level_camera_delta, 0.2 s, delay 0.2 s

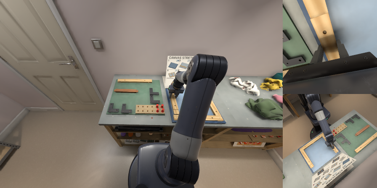R 274 636 514, 0 100 0, 100 0 -2, 39. Base. Camera 682, 0 76 65, 100 0 0

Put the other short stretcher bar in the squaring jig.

R499511498500500500491 B500500500
